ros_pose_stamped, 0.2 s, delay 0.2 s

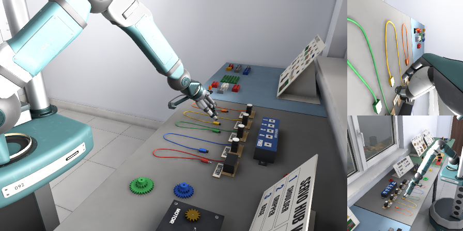R 332 612 42, 61 20 -77, -31 95 0, 12, tips 15 27 124, 15 66 126, 6 44 75. Base. Camera 636 -205 452, -46 77 -44, 86 52 1
pose: {position: {x: 0.3320, y: 0.6116, z: 0.0418}, orientation: {x: -0.147, y: 0.928, z: 0.054, w: 0.338}}
gripper: {position: 0.0125}
thumb: {thumb_x: 0.0151, thumb_y: 0.0273, thumb_z: 0.1245}
index: {index_x: 0.0152, index_y: 0.0661, index_z: 0.1255}
middle: {middle_x: 0.0063, middle_y: 0.0435, middle_z: 0.0746}
base: {forward: 0.0000, left: 0.0000, turn_left: 0.000}

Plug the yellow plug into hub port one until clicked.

pose: {position: {x: 0.3307, y: 0.6126, z: 0.0278}, orientation: {x: -0.157, y: 0.921, z: 0.061, w: 0.350}}
thumb: {thumb_x: 0.0146, thumb_y: 0.0272, thumb_z: 0.1250}
index: {index_x: 0.0149, index_y: 0.0663, index_z: 0.1255}
middle: {middle_x: 0.0062, middle_y: 0.0435, middle_z: 0.0746}
